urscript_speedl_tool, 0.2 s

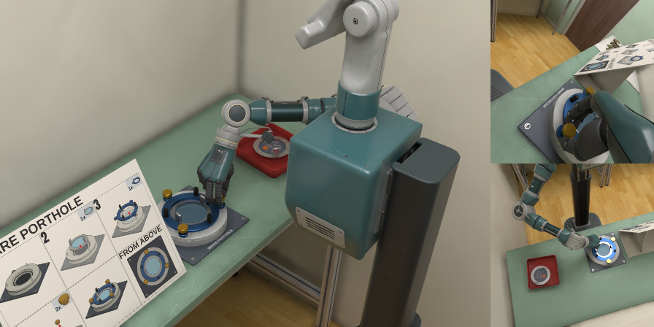R -32 1045 1257, -1 100 1, -45 0 -89, 18, tips 15 27 125, 25 60 126, 6 61 125, -10 43 56, -22 42 51. Base. Camera 1112, 2 60 80, 100 -3 0

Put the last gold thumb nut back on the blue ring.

speedl(in_tool([0.000, -0.003, -0.003, 0.03, 0.01, 1.72]), a=5)
rq_move(246)
set_thumb([-0.001, 0.000, -0.005])
set_index([0.000, 0.000, 0.000])
set_middle([0.000, 0.000, 0.000])
set_ring([0.000, 0.000, 0.000])
set_little([0.000, 0.000, 0.000])
set_base([0.000, 0.000, 0.00])
